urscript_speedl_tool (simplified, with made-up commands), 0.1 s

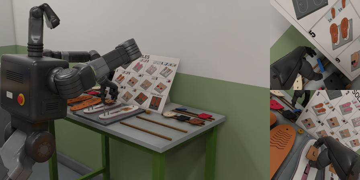R -149 537 1781, 0 100 0, 69 0 72, 50, tips 15 15 124, 23 79 125, 6 79 125, -10 43 56, -22 42 51. L -154 529 2071, 1 100 0, -82 0 -57, 72, tips 15 -3 125, 24 -90 125, 6 -90 126, -10 -40 66, -21 -39 59. Base. Camera 582, 0 26 97, 100 1 0

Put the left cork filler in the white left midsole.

right: speedl(in_tool([-0.015, 0.000, 0.000, 0.00, 0.00, 0.00]), a=5)
right: rq_move(163)
right: set_thumb([0.000, 0.000, 0.000])
right: set_index([0.000, 0.000, 0.000])
right: set_middle([0.000, 0.000, 0.000])
right: set_ring([0.000, 0.000, 0.000])
right: set_little([0.000, 0.000, 0.000])
left: speedl(in_tool([0.017, 0.002, -0.004, 0.00, 0.00, 0.00]), a=5)
left: rq_move(63)
left: set_thumb([0.000, 0.000, 0.000])
left: set_index([0.000, 0.000, 0.000])
left: set_middle([0.000, 0.000, 0.000])
left: set_ring([0.000, 0.000, 0.000])
left: set_little([0.000, 0.000, 0.000])
set_base([0.000, 0.000, 0.00])
